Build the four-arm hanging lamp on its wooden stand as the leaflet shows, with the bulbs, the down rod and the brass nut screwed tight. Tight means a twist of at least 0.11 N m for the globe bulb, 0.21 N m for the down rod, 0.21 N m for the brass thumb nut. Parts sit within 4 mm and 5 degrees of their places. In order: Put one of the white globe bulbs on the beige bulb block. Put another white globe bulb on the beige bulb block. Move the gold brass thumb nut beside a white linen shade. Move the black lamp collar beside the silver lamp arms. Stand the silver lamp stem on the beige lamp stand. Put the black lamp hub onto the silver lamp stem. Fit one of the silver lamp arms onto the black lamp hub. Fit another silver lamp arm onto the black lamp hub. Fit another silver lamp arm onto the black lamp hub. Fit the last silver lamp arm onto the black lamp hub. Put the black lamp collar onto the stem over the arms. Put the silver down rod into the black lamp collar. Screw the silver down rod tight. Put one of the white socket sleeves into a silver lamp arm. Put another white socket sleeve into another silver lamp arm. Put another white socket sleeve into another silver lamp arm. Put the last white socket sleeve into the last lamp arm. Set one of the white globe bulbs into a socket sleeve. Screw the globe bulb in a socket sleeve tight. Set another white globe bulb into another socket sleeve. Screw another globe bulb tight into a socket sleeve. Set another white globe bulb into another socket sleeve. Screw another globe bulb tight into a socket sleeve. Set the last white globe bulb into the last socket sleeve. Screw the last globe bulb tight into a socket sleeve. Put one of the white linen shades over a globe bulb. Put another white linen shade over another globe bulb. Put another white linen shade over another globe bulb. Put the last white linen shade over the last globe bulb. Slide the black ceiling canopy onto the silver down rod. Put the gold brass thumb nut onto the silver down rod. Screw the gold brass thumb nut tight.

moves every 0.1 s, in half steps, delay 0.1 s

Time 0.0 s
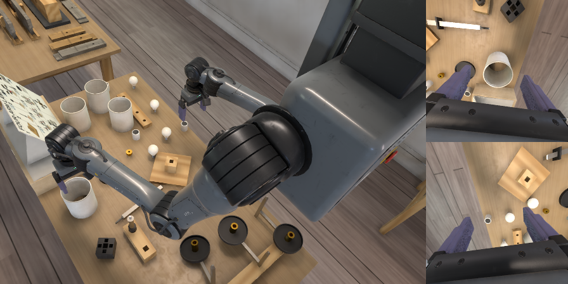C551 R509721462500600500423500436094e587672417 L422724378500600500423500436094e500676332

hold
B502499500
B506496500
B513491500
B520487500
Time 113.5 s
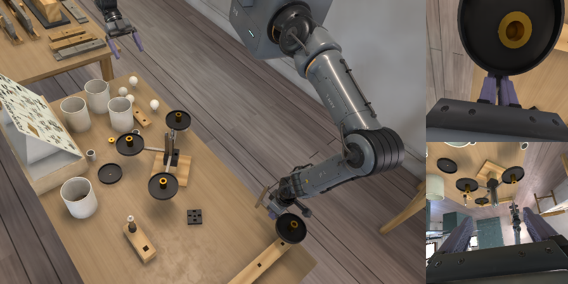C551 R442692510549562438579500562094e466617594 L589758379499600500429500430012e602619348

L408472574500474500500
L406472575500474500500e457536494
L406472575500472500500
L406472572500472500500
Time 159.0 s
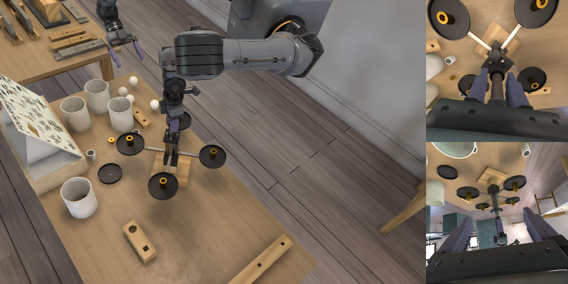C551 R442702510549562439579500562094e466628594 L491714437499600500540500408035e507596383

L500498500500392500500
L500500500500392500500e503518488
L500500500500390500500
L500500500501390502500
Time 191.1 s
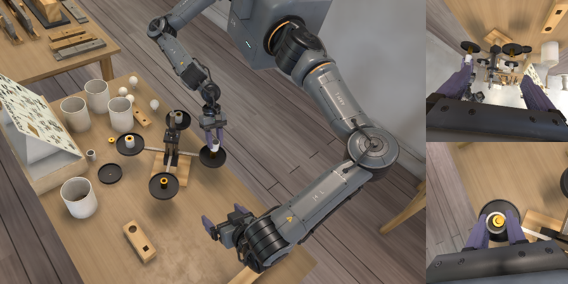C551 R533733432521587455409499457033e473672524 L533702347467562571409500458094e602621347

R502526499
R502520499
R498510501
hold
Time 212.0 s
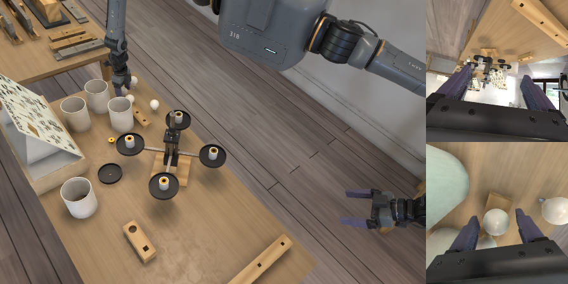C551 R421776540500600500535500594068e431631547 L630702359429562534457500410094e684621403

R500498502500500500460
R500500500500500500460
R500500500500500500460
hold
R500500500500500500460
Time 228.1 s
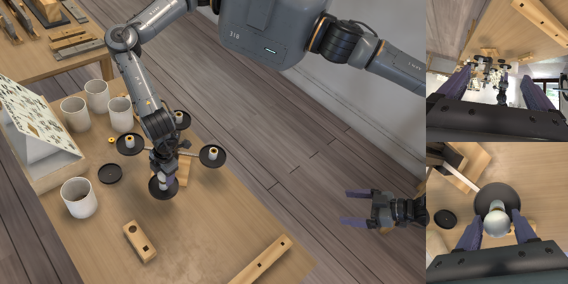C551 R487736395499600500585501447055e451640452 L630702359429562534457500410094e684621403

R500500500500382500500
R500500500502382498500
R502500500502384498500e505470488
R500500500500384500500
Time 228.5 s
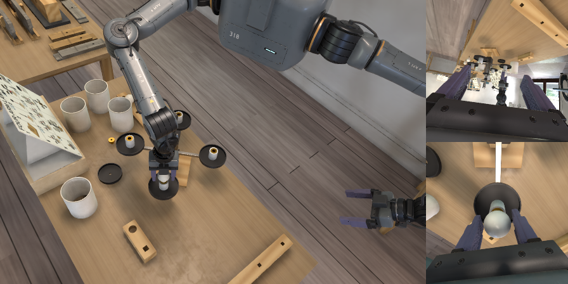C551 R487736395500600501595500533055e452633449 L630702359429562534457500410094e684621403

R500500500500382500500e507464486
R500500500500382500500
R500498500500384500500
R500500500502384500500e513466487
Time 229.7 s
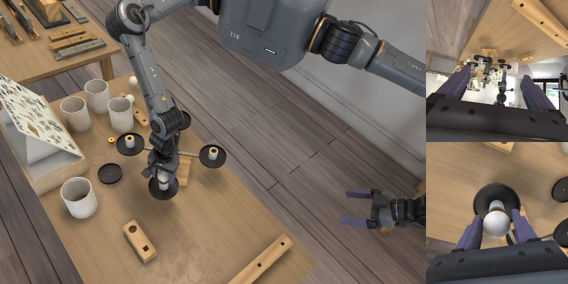C551 R487736395499600501401499512055e459616442 L630702359429562534457500410094e684621403

R500500500500384498500e500496500
R500500500500382500500e502496498
R500500500500382500500e500500500
R500500500500382500500e498502500 Le500500500
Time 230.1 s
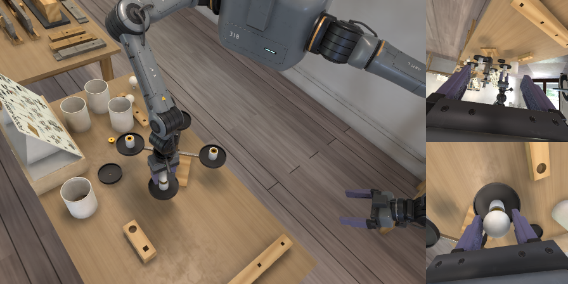C551 R487735395499600500428500430055e459615442 L630702359429562534457500410094e684621403

R500500500502382500500e500500498
R500500500502384500500e502500498
R500500498500392498460
R500500500500432498460
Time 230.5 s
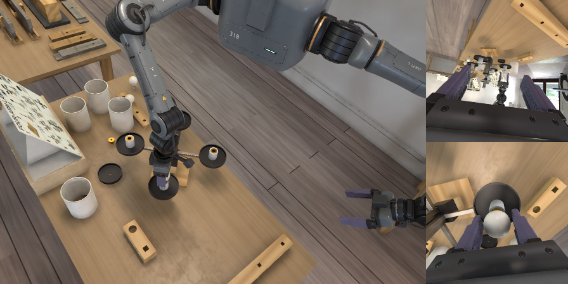C551 R487736395499600500509500400055e459615441 L630702359429562534457500410094e684621403

R500500500500476500460
R500500502
R500500502500502500460
R498500500500502500490
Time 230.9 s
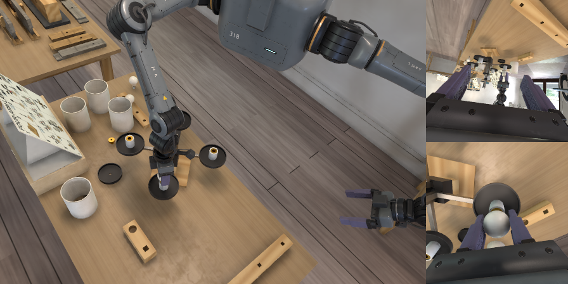C551 R487736395500600500528500404042e460614441 L630702359429562534457500410094e684621403

R500500500502508500490
R502500500500550500490e479532515
R500500500500594502500 Le500496500
R498500500500614500500
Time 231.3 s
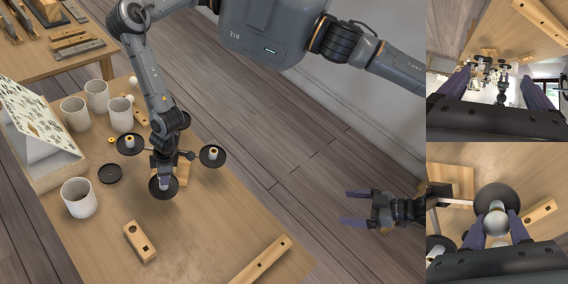C551 R487736395500600500502500400042e457619443 L630702359429562534457500410094e684621403

R500500500500618500500
R500500500500616500500
R500500500500616500500
R500500500500618502500
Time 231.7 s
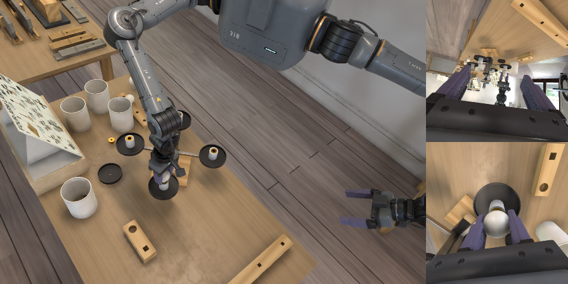C551 R487736395500600500424500435042e453627447 L630702359429562534457500410094e684621403

R500502500500618502500
R500502500498616500500
R500500500498616500500e493520510
R502500500498618500500
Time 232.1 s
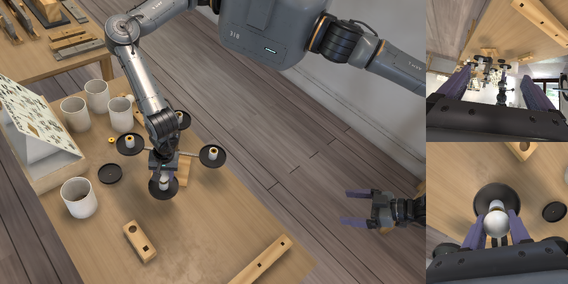C551 R487736395500600500402500519042e451633449 L630702359429562534457500410094e684621403

R502500500500618502500
R500502500500618502500
R500500500498618500500e500522506
R500500500498618502500e497512508
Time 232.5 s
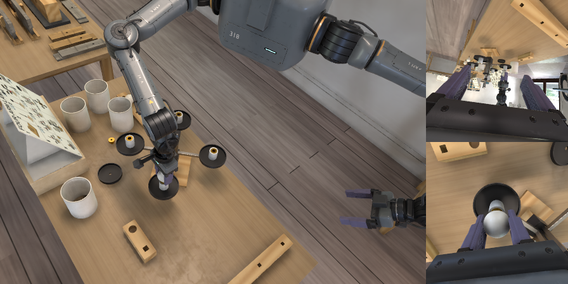C551 R487736395500600501454499589042e451639451 L630702359429562534457500410094e684621403

R500500500500616502500e502504500
R500500500500616500500e500496498
R500500500498618502500e500500500
R500502500498618502500e500496498
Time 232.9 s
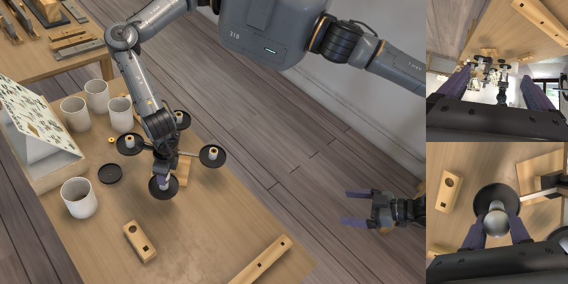C551 R487736395500600500541500591042e451640452 L630702359429562534457500410094e684621403

R500502498500618500500
R498502500498618502500e500502500
R500500500498616502500e500496498
R500502500498616502500e500498500
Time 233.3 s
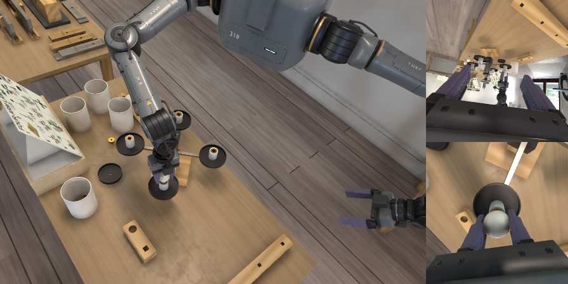C551 R487736395500600501597500525042e451640451 L630702359429562534457500410094e684621403

R500500500498618502500
R500500500500618502500
R500500500500610502513e501522508
R500500500500568502500
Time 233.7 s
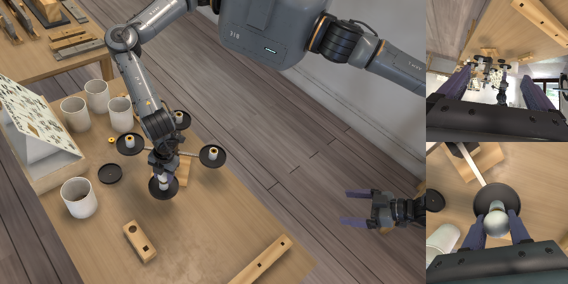C551 R487736395500600500581500441042e451644453 L630702359429562534457500410094e684621403

R498500500500524500500
hold
hold
hold
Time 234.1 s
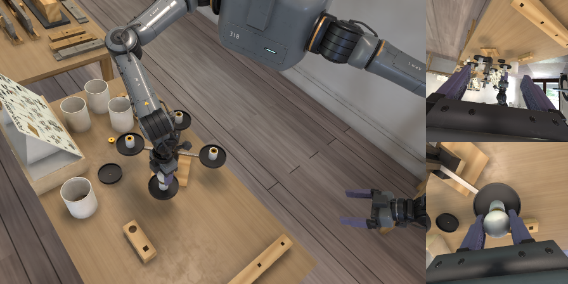C551 R487736395500600500567500426055e451644453 L630702359429562534457500410094e684621403

hold
R500500500
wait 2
R500500500500454500500
R500500500500410500500
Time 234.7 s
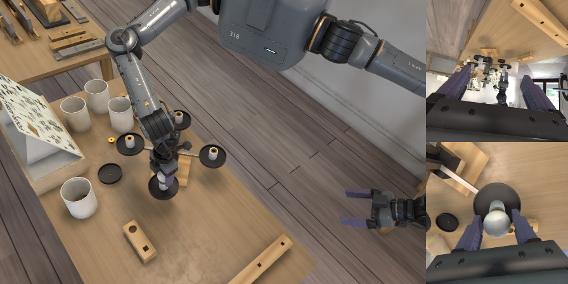C551 R487736395500600500571500429055e451644453 L630702359429562534457500410094e684621403

R500500500500396500500e501472486
R502500500500394500500
R500498500500394500500
R500500500502394500500
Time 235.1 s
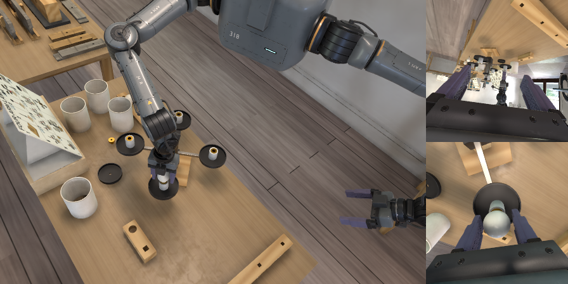C551 R487736395499600500600501501055e451638451 L630702359429562534457500410094e684621403

R500500500502394500500e505470486
R500500500500396498500
R500500500500394500500
R500500500502394500500e509470487
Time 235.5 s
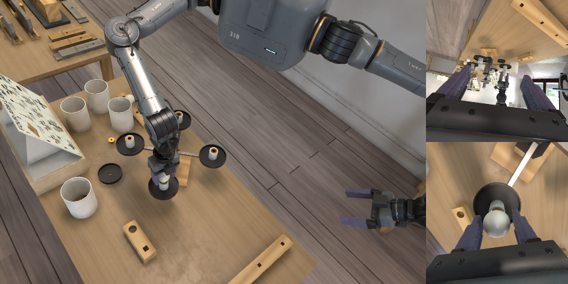C551 R487736395500600500569500573055e452632448 L630702359429562534457500410094e684621403

R500500500502394500500
R500498498500394500500
R500500500500394498500e509468489
R500500500500394498500
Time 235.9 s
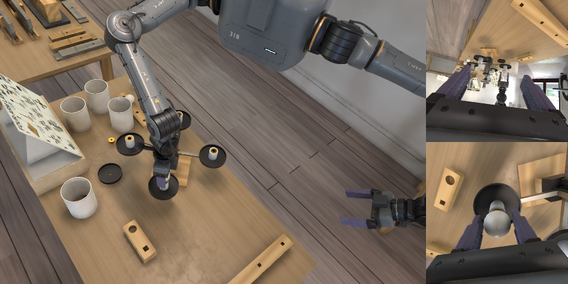C551 R487736395499600500494500600055e454625445 L630702359429562534457500410094e684621403

R500500500500394500500
R500500500500402500497e517466485
R500500500500440500500
R500498500500480500500
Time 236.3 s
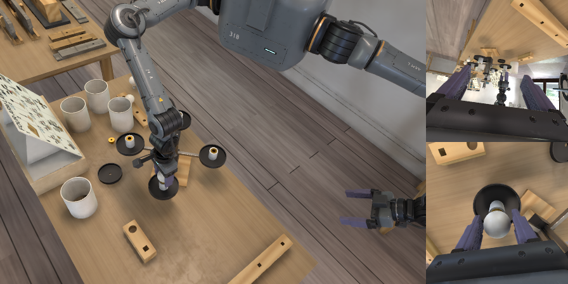C551 R487736395499600500428500569055e457619443 L630702359429562534457500410094e684621403

hold
hold
R500500500500500500497
hold
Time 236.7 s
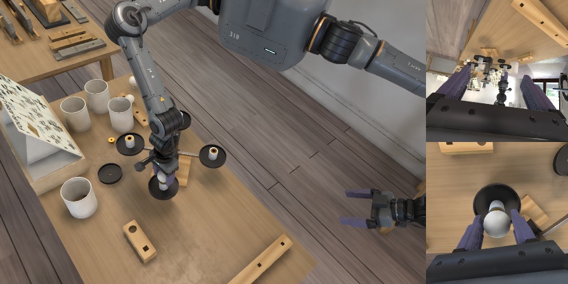C551 R487736395499600500426500567049e457619443 L630702359429562534457500410094e684622403

R500500500500500500497
hold
R500500500500500500497
hold
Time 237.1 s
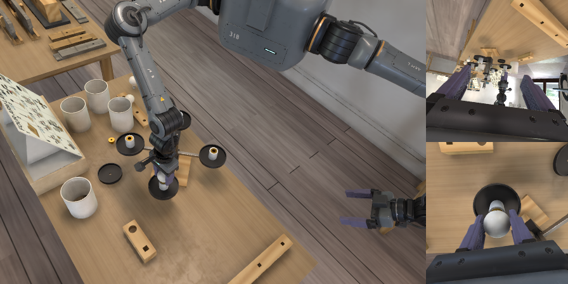C551 R487736395499600500426500567044e457619443 L630702359429562534457500410094e684622403

R500500500500500500497
hold
R500500500500502500497
R500500500500508500500
R500500500500544500500
R500500500500584500500
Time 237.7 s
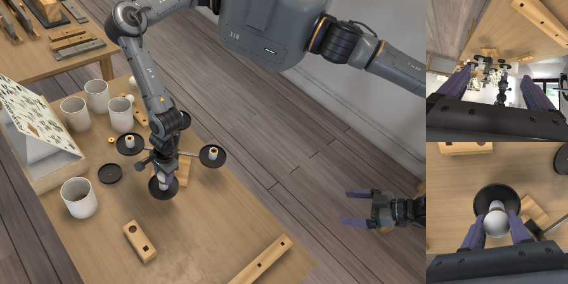C551 R487736395499600500430500572043e456620443 L630702359429562534457500410094e684622403

R500500500500600500500
R500500500500604500500
R500500500500604502500e491528511
R500500500500604502500
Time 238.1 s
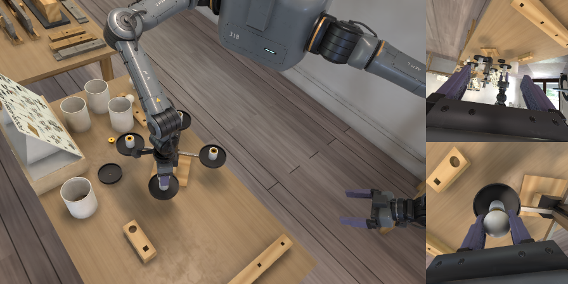C551 R487736395500600500499500600043e453627446 L630702359429562534457500410094e684621403

R500500500498604500500
R500500500498604500500e491526513
R500502500500604500500
R502502500500604500497
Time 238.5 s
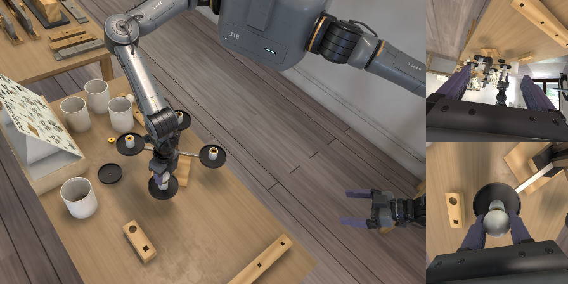C551 R487736395499600500571501571043e452634449 L630702359429562534457500410094e684621403

R502502502500606500500
R502504504500604500500e499524508
R504504504500600500500
R502500500500594500500
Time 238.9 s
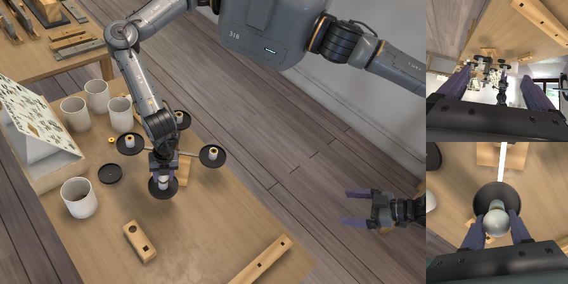C551 R487736395499600500600501500044e451639451 L630702359429562534457500410094e684621403

R504500500500588500500
R502500500500580500500
R502500500498572500500e500512506
R502500500498562500514
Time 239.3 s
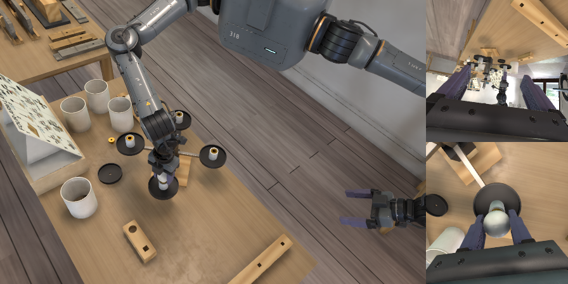C551 R487736395499600501581501441045e451644453 L630702359429562534457500410094e684621403

R502500498500536500500
R500500498500512500500
hold
hold
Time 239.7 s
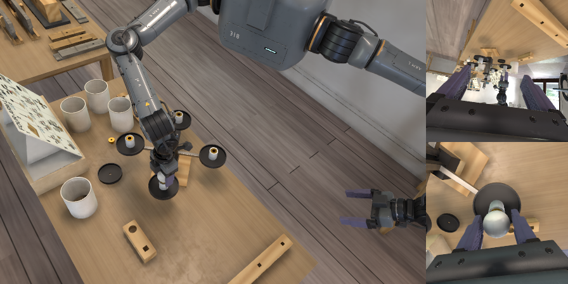C551 R487736395499600500566501425059e452644453 L630702359429562534457500410094e684621403

hold
hold
hold
R500470500500482500500e492476495
R500438500500462500500e485440489
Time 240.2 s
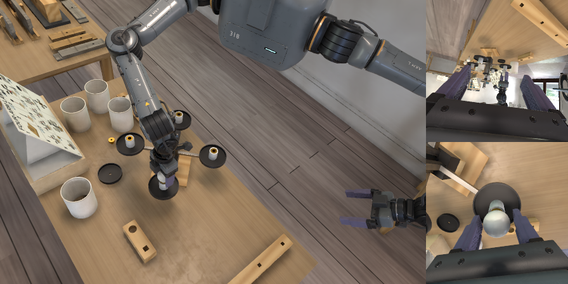C551 R487734395499600500570501428059e451642453 L630702359429562534457500410094e684621403

R498416498500452500500e483408485
R500408500500446498500e487390485
R502394500502440498500e495366488
R500384500502436500500e504362494
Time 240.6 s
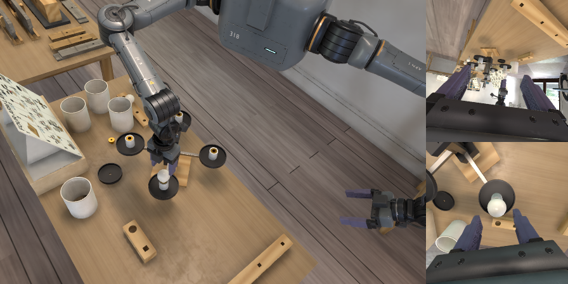C551 R487714395500600500592500462059e448618450 L630702359429562534457500410094e684621403

R500384500502438500500e510372505
R500394502502442500500e509396513
R500416500502454500500e507430513
R500440498500468500500
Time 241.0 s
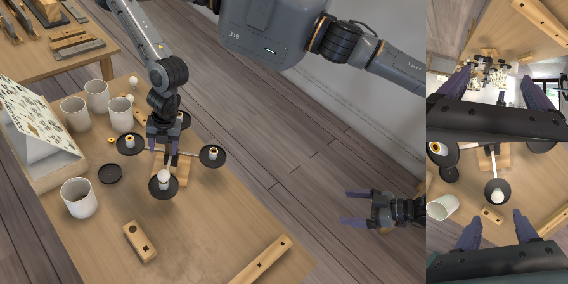C551 R487691395499600500600501504059e450596452 L630702359429562534457500410094e684621403

R502470500500484500500
hold
R500500500
hold
hold
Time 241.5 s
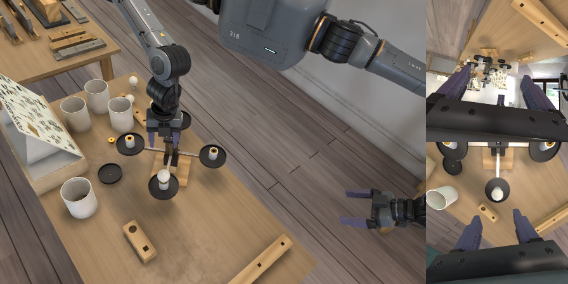C551 R487687395499600500599501511059e450593453 L630702359429562534457500410094e684621403

hold
B497499501
B489498504
B478495508
B467492512
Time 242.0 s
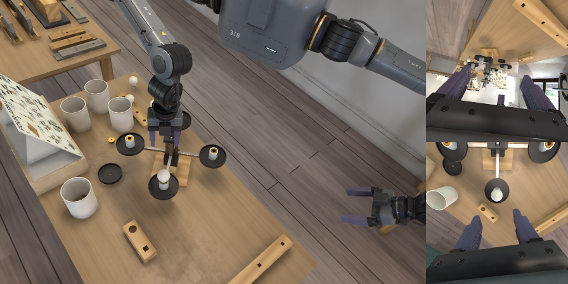C551 R490687398499600500599501512059e452593456 L633702364429562533458500409094e686621409

B457490516
B448489519
B442487521
B439486522
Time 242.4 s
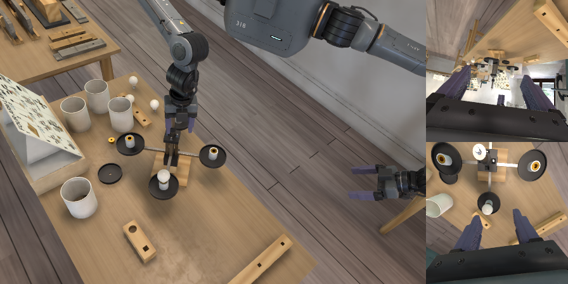C551 R502687416499600500598501517059e460593471 L647702390427562529463500407094e697621437

B438485523
B439485523
B442486522
B446488519
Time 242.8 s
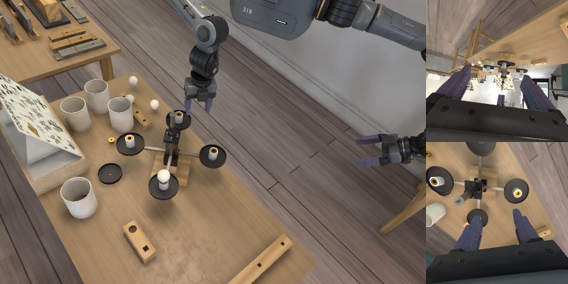C551 R515687439499600500597501524059e470593491 L661702423425562524470500405094e709621473

B453490517
B463492514
B473494510
B484496506
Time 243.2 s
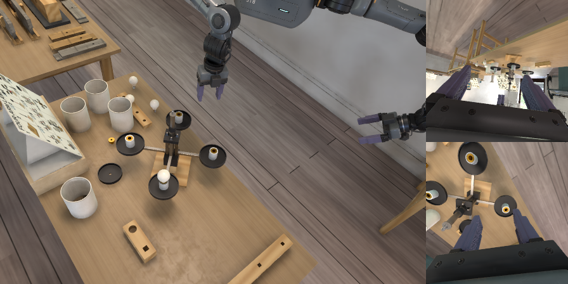C551 R523687453499600500596501529059e475593504 L670702444424562520474500403094e715621497

hold
hold
hold
hold
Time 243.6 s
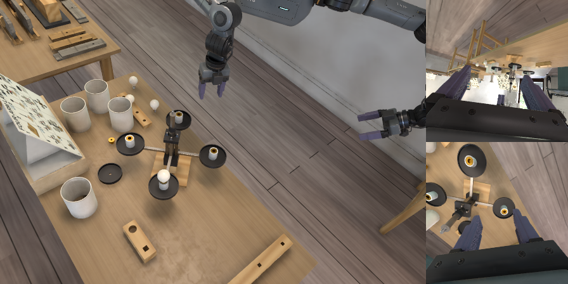C551 R523687454499600500596501529059e475593504 L670702445424562520474500403094e715621498

hold
hold
R488510513500494500500
R474522530500488500500
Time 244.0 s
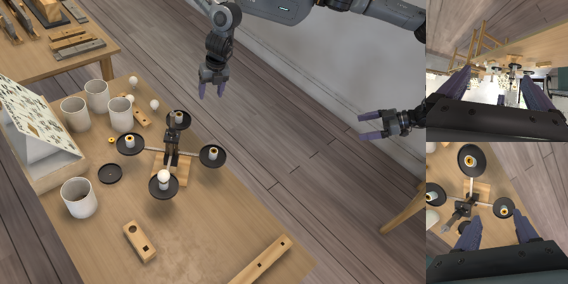C551 R522688455499600500595501531059e474594505 L670702445424562520474500403094e715621498

R456534551500482500500
R444544564500476500509
R437552575500472500500e435518551
R432554580500470500500e435518560
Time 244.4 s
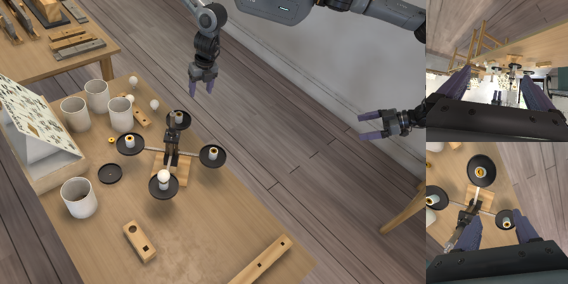C551 R511697469499600499589501547059e462597514 L670702446424562520474500403094e715621499

R430556581500470500500e433522567
R429558583500470498500e438526571
R431558583502468500500e436544579
R431558583502468500500e441556586
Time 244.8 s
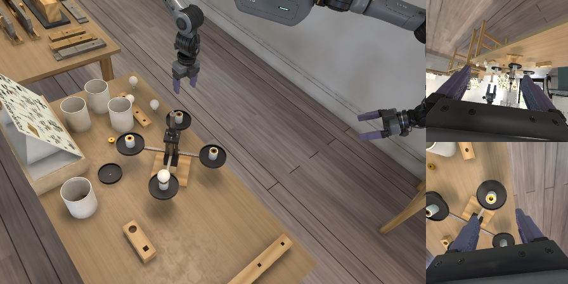C551 R495710487500600499575501566068e448604530 L670702446424562520474500403094e715621499

R429558583500470500500e446560598
R429556583500470500500e452552607
R429558583500468500500e463550610 Le500498498
R430558581500468500500e472548617
